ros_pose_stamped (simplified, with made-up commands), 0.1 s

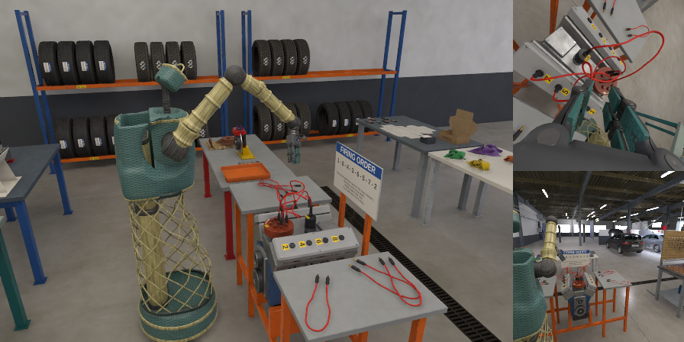R 746 -318 368, -18 -54 -82, -85 -34 41, 28. Base. Camera -27 -2282 1128, 25 90 -37, 96 -27 -1
pose: {position: {x: 0.7463, y: -0.3184, z: 0.3684}, orientation: {x: 0.816, y: -0.494, z: 0.066, w: 0.292}}
gripper: {position: 0.0281}
base: {forward: 0.0000, left: 0.0000, turn_left: 0.000}

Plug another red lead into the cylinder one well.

pose: {position: {x: 0.7556, y: -0.2848, z: 0.3624}, orientation: {x: 0.865, y: -0.394, z: 0.052, w: 0.305}}
base: {forward: 0.0001, left: 0.0000, turn_left: 0.000}
